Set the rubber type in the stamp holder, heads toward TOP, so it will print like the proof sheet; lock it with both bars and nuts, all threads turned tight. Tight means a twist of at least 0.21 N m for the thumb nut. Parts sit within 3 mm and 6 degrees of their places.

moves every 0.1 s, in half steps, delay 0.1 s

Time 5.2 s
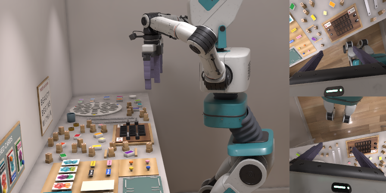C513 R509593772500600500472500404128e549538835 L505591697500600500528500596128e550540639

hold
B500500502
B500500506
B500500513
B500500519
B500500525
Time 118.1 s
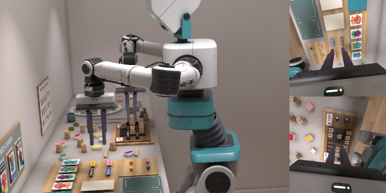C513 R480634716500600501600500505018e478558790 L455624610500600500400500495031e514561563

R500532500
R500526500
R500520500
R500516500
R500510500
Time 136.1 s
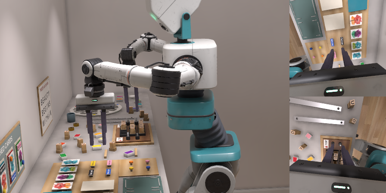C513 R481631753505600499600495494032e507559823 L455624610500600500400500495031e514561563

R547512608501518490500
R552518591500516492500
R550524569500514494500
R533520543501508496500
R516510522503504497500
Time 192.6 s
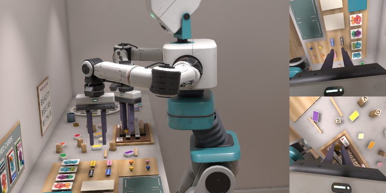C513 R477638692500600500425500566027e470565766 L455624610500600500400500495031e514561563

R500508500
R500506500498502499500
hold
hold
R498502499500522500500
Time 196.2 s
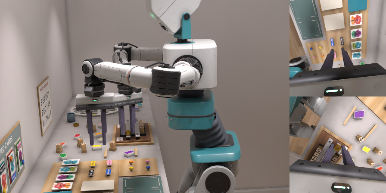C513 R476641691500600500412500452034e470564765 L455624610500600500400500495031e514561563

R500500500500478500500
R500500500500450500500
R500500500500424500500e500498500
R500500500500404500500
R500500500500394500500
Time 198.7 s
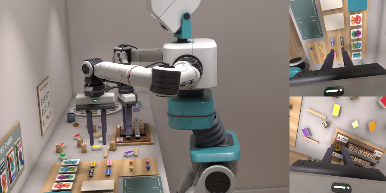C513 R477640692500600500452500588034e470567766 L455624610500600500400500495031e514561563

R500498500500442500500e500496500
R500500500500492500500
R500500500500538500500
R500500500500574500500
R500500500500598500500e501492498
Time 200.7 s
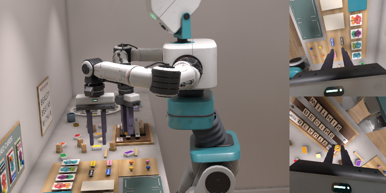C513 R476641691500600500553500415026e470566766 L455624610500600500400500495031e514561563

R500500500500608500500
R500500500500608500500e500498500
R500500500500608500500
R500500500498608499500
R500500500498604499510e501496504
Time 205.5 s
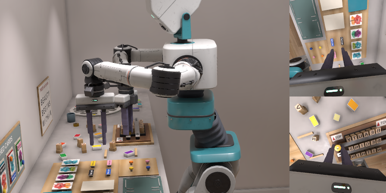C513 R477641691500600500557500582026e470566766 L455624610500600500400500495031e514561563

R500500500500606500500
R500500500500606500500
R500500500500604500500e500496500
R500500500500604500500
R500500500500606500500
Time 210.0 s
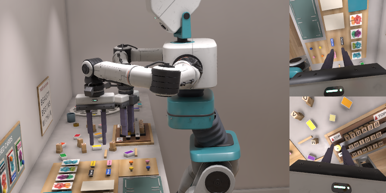C513 R477641691500600501534499594035e470566766 L455624610500600500400500495031e514560563

R500500500500396500487
R500500500500416500500
R500500500498444499500e501494504
R498500499498490499500
R498500499500536500500
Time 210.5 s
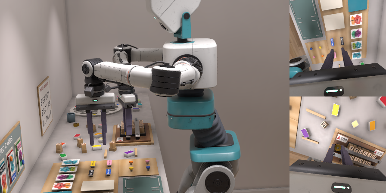C513 R477641691500600500474500597027e470566766 L455624610500600500400500495031e514561563

R498500499499574502493
R498500499499598502504
R500500500500606500500
R500500500500608500500e500496500
R500500500500608500500
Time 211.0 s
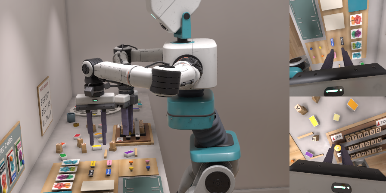C513 R477641691500600500550500587027e470567766 L455624610500600500400500495031e514561563

R500500500500608500500
R500500500500608500500e500494500
R500500500500608500500
R500500500500606500500
R500500500500606500500
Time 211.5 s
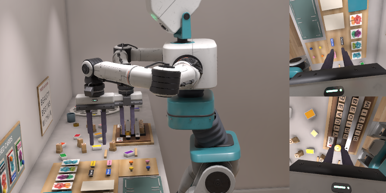C513 R477641691500600500600500491027e470566766 L455624610500600500400500495031e514561563

R500500500500608500500
R500500500500608500500e500498500
R500500500500608500500
R500500500500608500500e500496500
R500500500500608500500
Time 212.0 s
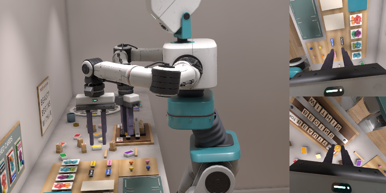C513 R476641691500600500552500415027e470566766 L455624610500600500400500495031e514561563

R500500500500606500500
R500500500500606500500e500498500
R501500498500608500500
R501500498500608500500e500494500
R501500498498604499510
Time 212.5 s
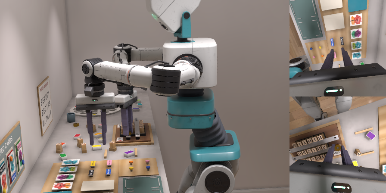C513 R476641692500600500444500417027e470565766 L455624610500600500400500495031e514560563

R501500498498584499507
R501500498500560500500
R501500498500532500500
hold
hold
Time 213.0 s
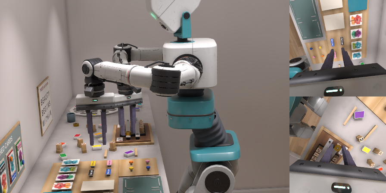C513 R477641691500600500412500452034e470565766 L455624610500600500400500495031e514560563

R500500500500500500500
hold
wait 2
R499500502500476500500
R500500500500448500500
R500500500500420500500e501494498
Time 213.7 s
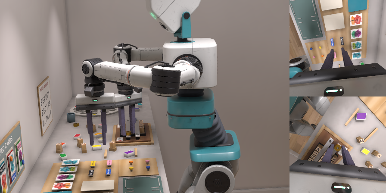C513 R476641691500600500419500441034e470565766 L455624610500600500400500495031e514560563

R500500500500400500500
R500500500500390500500
R500500500500388500500
R500500500500388500500e500496500
R500500500500388500500
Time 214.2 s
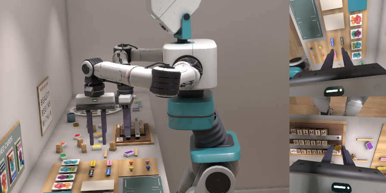C513 R477641691500600500504500400034e470566766 L455624610500600500400500495031e514561563

R500500500500388500500
R500500500500388500500
R499500502500390500500
R500500500500390500500e500494500
R500500500500388500500
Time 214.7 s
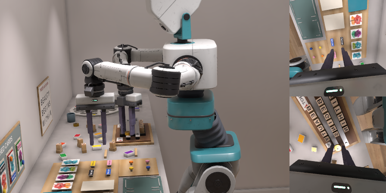C513 R477641691501600500594499466034e470566766 L455624610500600500400500495031e514561563

R500500500500388500500
R500500500500388500500
R500500500499388502500
R500500500499388502500e500498500
R500500500500388500500
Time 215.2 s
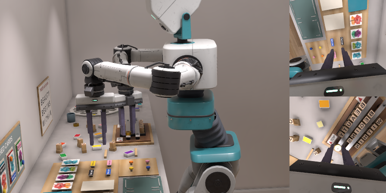C513 R477641691500600500574500567034e470566766 L455624610500600500400500495031e514561563

R500500500500388500500
R500500500500392500487
R500500500500412500500e500498500
R500500500500442500500
R500500500500492500500
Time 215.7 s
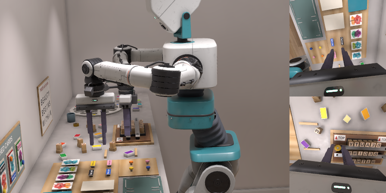C513 R477641691500600500496500600026e470566766 L455624610500600500400500495031e514560563

R500500500500538500500
R500500500500576500500e500498500
R500500500500602500500
R500500500500610500500
R500500500500612500500e500498500
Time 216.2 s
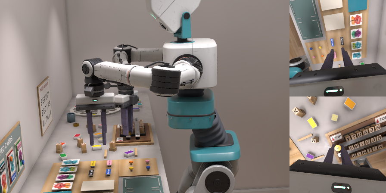C513 R477641691500600501564500577026e470567766 L455624610500600500400500495031e514560563

R500500500500612500500
R500500500500612500500e501494498
R500500500500612500500
R500500500500612500500
R500500500500612500500
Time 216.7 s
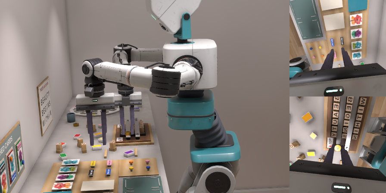C513 R477641691500600500598500480026e470566766 L455624610500600500400500495031e514561563

R500500500500612500500e500496500
R500500500500612500500
R500500500500612500500
R500500500500612500500
R500500500500612500500e500498500
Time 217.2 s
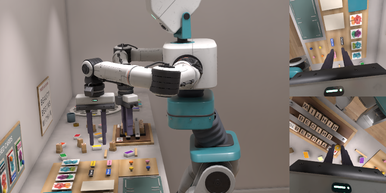C513 R476641691500600500529500404026e470566766 L455624610500600500400500495031e514561563

R500500500500612500500
R500500500500612500500e500496500
R500500500500612500500
R500500500500608500510
R500500500500588500509e501494498
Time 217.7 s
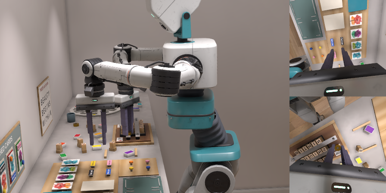C513 R476641691500600500430500429026e470566766 L455624610500600500400500495031e514560563

R500500500500562500500
R500500500500534500500
hold
hold
hold
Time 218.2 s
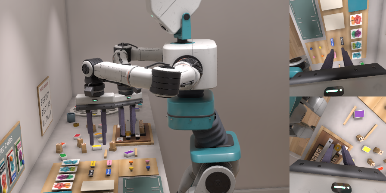C513 R476641691500600500412500452035e470565766 L455624610500600500400500495031e514561563

hold
R500500500500476500500
R500500500500450500500
R501500498500424500500
R500500500500402500500
R500500500500392500500e500498500
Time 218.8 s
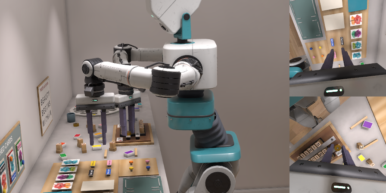C513 R477641691500600500451500413035e470566766 L455624610500600500400500495031e514561563

R500500500500392500500
R500500500500392500500
R500502500500392500500
R500500500500392500500e500498500
R500500500500392500500
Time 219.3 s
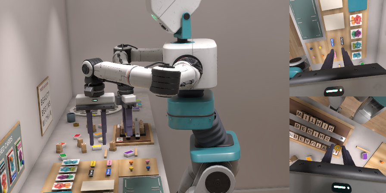C513 R477641691500600500551500414035e470566766 L455624610500600500400500495031e514561563

R500500500500392500500
R500500500500392500500
R500500500500392500500e500494500
R500500500500392500500
R500500500499390502500
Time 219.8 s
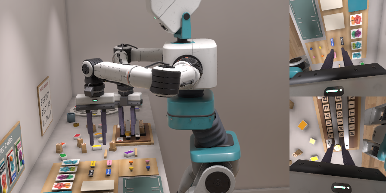C513 R477641691501600500599499490035e470566766 L455624610500600500400500495031e514561563

R500500500499394502481
R499500502502416501500
R500500500500444500500
R501500498500488500500
R500500500500530500500
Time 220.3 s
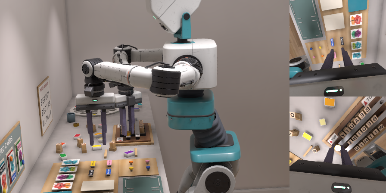C513 R477641691500600501581500559025e470567766 L455624610500600500400500495031e514561563

R500500500500562500500e500496500
R500500500500584500500
R500500500500592500500
R500500500500592500500e500496500
R500500500500592500500
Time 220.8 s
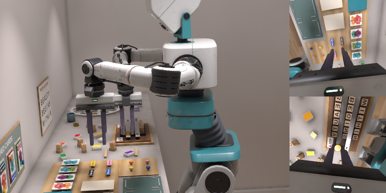C513 R477641691500600500600500496025e470567766 L455624610500600500400500495031e514561563

R500500500500592500500
R500500500500592500500
R500500500500590500500e501494498
R500500500500586500500
R500500500500584500500
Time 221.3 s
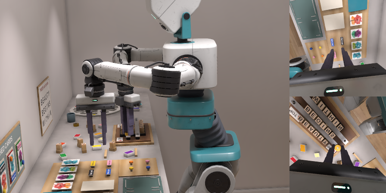C513 R477641691500600500561500421025e470566766 L455624610500600500400500495031e514561563

R500500500500580500500
R501500498500578500500
R500500500500578500500
R500500500500578500500e500496500
R500500500500580500500
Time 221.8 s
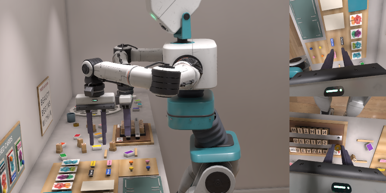C513 R477641691500600500483500401028e470566766 L455624610500600500400500495031e514561563

R500500500500580500500
R500500500500578500500
R500500500500576500500e501492498
R500500500500570500500
R500500500500562500500
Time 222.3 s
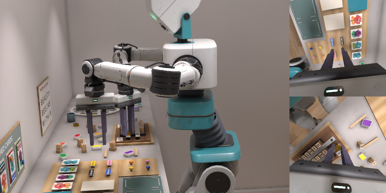C513 R477641691500600500426500433027e470565766 L455624610500600500400500495031e514561563

R500500500500538500500
R500500500500514500500
hold
hold
R500500500500500500515
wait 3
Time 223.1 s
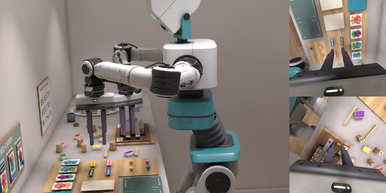C513 R477641691500600500412500452027e470565766 L455624610500600500400500495031e514561563

hold
hold
R500496500
R500490500
R499478502500498500500
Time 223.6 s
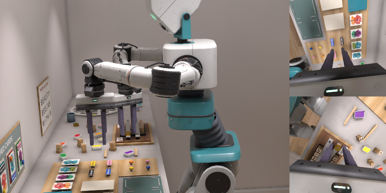C513 R477641691500600500412500452042e470565766 L455624610500600500400500495031e514561563

R494462505500494500500
R482458520500482500500
R463466539500464500500
R445480559500446500500
R430492573500432500500
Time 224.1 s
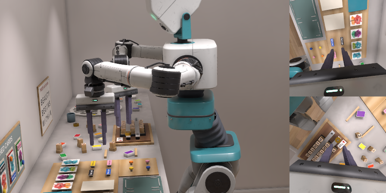C513 R469631700500600500428500430042e472561775 L455624610500600500400500495031e514561563

R423498581500422500500
R420500585500418500500e521502561
R420500585502418501500
R420500585501418502500
R420502585502418501500
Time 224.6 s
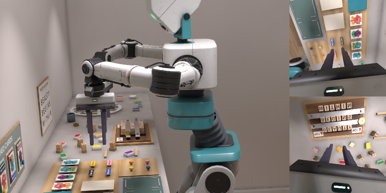C513 R449631721501600499489500401042e477562789 L455624610500600500400500495031e514561563

R420500586502418501500
R420502585501418502500
R418504584499418502500
R418512584499418502500e499504502
R421526583501418502500e495508494
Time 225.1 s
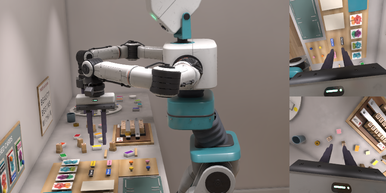C513 R424633747501600499568498427042e480566797 L455624610500600500400500495031e514561563

R427536576501424502500e491518487
R436542566501436502500e489520482
R452534548501452502500
R472520523501472502500
R487508509501488502500
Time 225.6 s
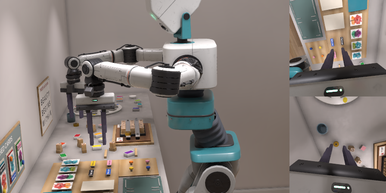C513 R410641763501600499595499469042e478570793 L455624610500600500400500495031e514561563

R496504501501496502500
hold
R500500500
hold
R500506500
R501520498
